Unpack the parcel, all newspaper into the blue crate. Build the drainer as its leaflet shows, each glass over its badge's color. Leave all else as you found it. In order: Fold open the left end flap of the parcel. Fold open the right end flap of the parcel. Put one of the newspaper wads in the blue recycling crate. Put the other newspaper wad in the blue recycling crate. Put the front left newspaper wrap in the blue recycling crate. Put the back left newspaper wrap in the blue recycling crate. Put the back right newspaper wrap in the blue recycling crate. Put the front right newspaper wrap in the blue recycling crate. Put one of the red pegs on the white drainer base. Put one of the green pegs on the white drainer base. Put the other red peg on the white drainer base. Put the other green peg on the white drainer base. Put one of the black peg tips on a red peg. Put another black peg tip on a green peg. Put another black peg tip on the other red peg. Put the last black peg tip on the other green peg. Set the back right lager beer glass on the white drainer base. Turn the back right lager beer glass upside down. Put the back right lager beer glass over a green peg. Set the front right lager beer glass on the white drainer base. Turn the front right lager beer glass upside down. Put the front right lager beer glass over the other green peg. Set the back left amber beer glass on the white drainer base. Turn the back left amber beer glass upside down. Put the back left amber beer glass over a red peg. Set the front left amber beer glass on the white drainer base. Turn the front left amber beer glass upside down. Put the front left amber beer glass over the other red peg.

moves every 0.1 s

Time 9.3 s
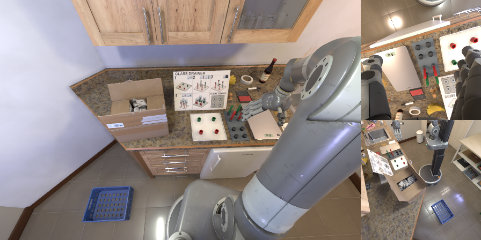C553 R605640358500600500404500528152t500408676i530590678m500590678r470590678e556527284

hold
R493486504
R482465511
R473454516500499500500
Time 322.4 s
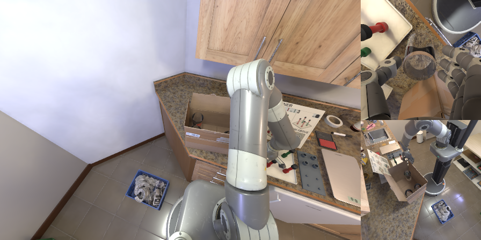C553 R616701328500600501408500461079t500448676i530550678m500550678r470551678e548561330

Rt500505500i500495500m500495500
R501500499t500505500i500495500m500495500r500495500
Rt500505500i500495500m500495500r500495500
R499500501t500505500i500495500m500495500r500495500
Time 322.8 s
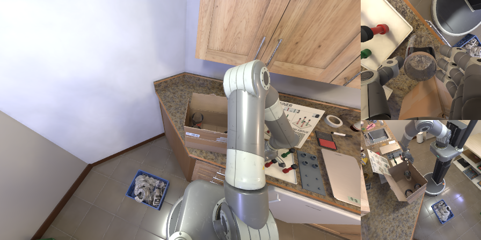C553 R615701328500600500408500461068t500453676i530544678m500545678r470545678e546562331

Rt500505500i500495500m500495500r500495500
Rt500505500i500495500m500495500r500495500
Rt500499500i500495500m500495500r500495500
Ri500495500m500499500r500494500
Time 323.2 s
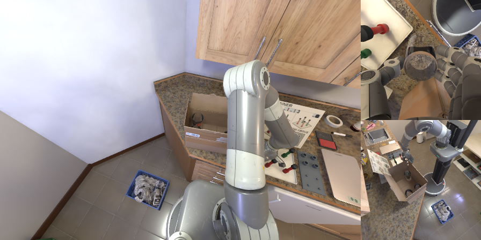C553 R615701328500600500408500461061t500456676i530538678m500541678r470539678e546562331

Ri500495500r500494500
Ri500495500m500501500r500494500
Ri500495500r500494500
Ri500495500r500494500
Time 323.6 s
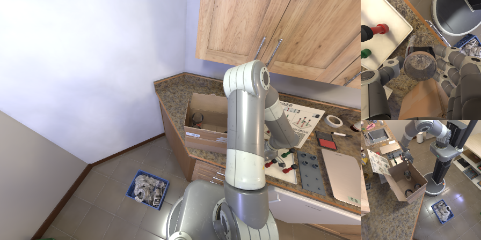C553 R615701328500600500408500461063t500455676i530533678m500541678r470533678e546562331

Ri500495500r500494500
Ri500495500r500494500
Ri500500499r500494500
Ri500501500r500494500
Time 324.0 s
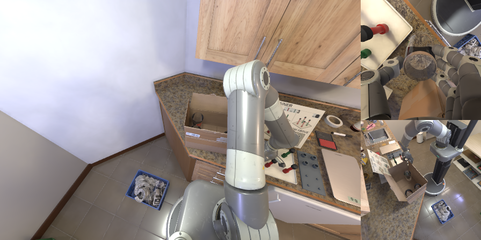C553 R615701328500600500408500461063t500455676i530530678m500541678r470526678e546562331

Rr500494500
Rr500494500
Rt500502500i500499500m500498500r500498499
Rt500508499i500496499m500495499r500496498
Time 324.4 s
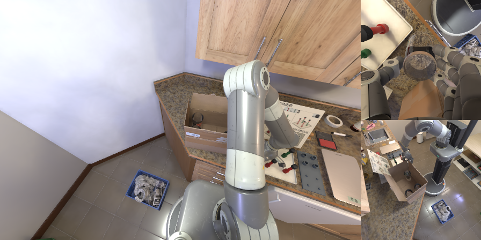C553 R615701328500600500408500461061t500455676i530531678m500540678r470522678e546562331

Rt500514498i500493498m500493499r500494497
Rt500515497i500492498m500492498r500492497
Rt500515497i500491498m500491498r500492497
Rt500515497
Rr500492498
Rm500492499
R500497500
R500479500
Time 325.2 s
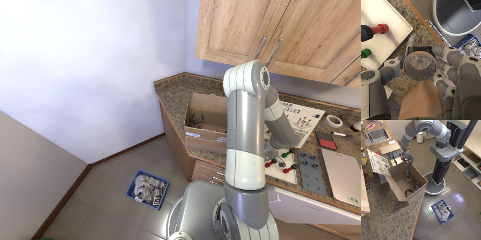C553 R615700328500600500408500461059t500457676i530529678m500539678r470520678e546562331

R500458500
R499447499
R499447499
R502449501
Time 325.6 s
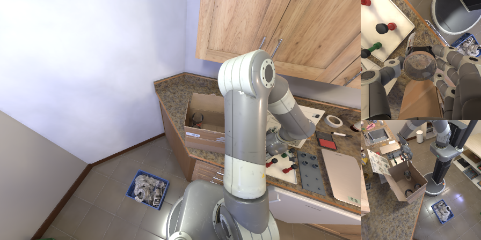C553 R615678328500600501408500461059t500457676i530529678m500539678r470520678e538550320

R506453502499499500500
R518466504499497500500
R532480508500495500500
R544491512500494500500
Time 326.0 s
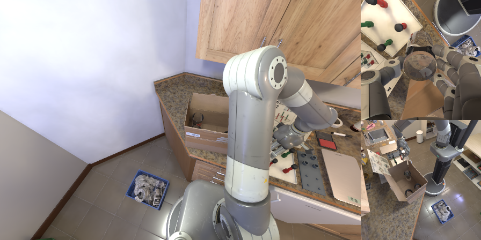C553 R626665331500600500410501456059t500457676i530529678m500539678r470520678e540545316

R549496513500493500500
R550498512500492500500
R550499512500492500500
R550499512500492499500
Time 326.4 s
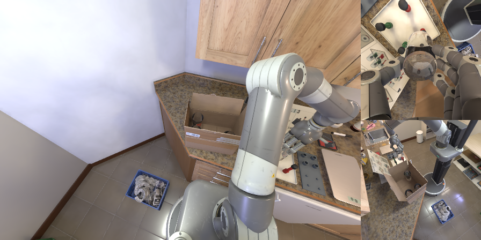C553 R648665336499600499416499446059t500457676i530529678m500539678r470520678e558552322

R550499513501492499500
R550498512501493499500
R550498512501493499500
R548500512501492499500
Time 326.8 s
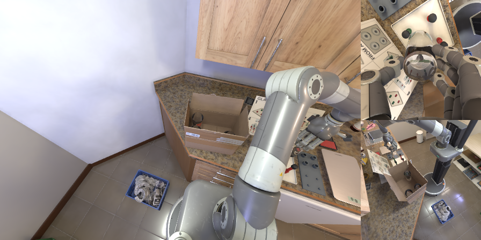C553 R670665342499600499423499436059t500457676i530529678m500539678r470520678e576562325

R545503511501493499500
R532512508501495499500
R516523504
R504531502
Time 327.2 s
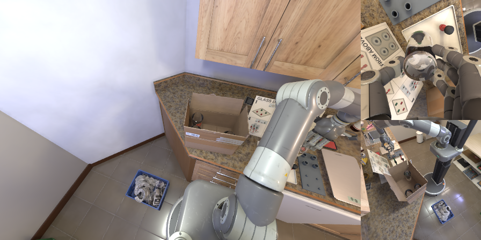C553 R681673344499600499427499432059t500457676i530529678m500539678r470520678e589572326

R500535502
R499537501
R500536500
R499533500
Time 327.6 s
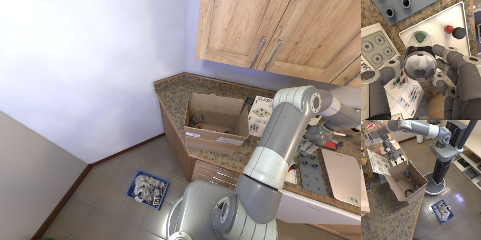C553 R681690345500600500427499432059t500457676i530529678m500539678r470520678e592580328

R499529500
R499523499r500494498
R500518499
R500509499
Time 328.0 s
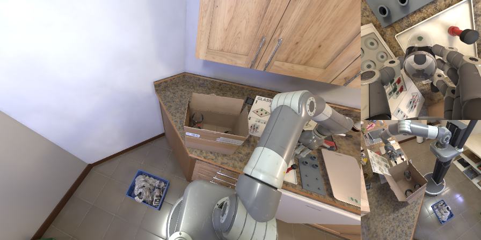C553 R681700345500600500427500432059t500457676i530529678m500539678r470520678e594586330

R500501500
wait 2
R499500500t500512498i500493499m500493499r500495499
Rt500505500i500497500m500497500r500498500
Rt500499500i500501500m500501500r500501500
Rt500498500i500502500m500502500r500502500
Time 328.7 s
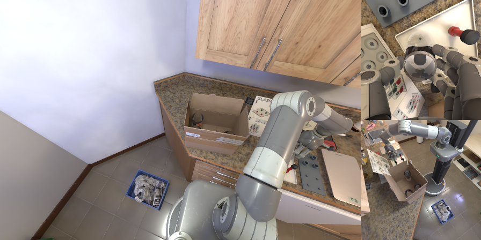C553 R682700345500600500427500432060t500456676i530530678m500540678r470520678e594586330

Rt500497500i500503500m500503500r500503500
Rt500496500i500504500m500504500r500505500
Rt500489500i500517500m500511500r500518500
Rt500489500m500508500r500524500
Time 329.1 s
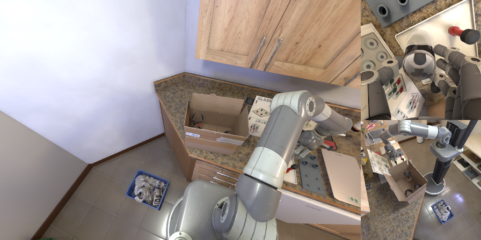C553 R681700345500600500427500432070t500451676i530536678m500544678r470527678e594586330

Rt500494500m500504500r500520500
Rt500501500r500513500
R500497500t500504500
R500480500t500504500
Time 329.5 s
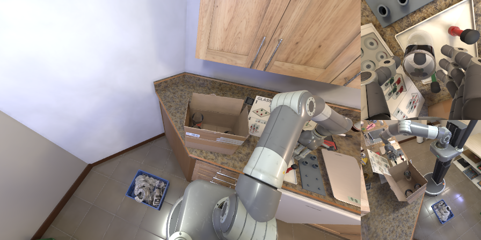C553 R681700345500600500427500432079t500447676i530548678m500549678r470547679e594586330

R500459500500499500500
R500448499501489499500
R500447499502477499500
R500448500503466500500
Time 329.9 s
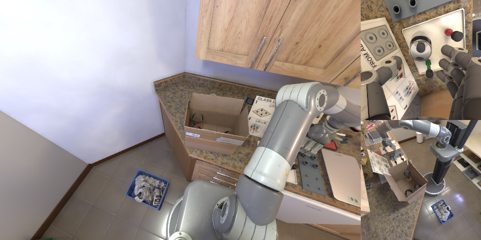C553 R682679345502600502440503420077t500449676i530548678m500549678r470548679e591573325

R499449500503458500500
R495453501504455499500
R487458504504454499500t500503500i500497500m500497500r500497500
R479464507502454500500t500512500i500488500m500488500r500488500
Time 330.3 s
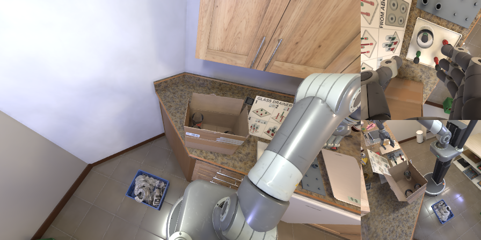C553 R679659346500600508503508400076t500449676i530548678m500548678r470548679e589556313

R473470510501454500500t500512500
R466476512500454501500t500512500i500488500m500488500r500488500
R459481514499454501500t500511500i500494500m500494500r500494500
R455484516500454501500t500505500i500494500m500494500r500494500
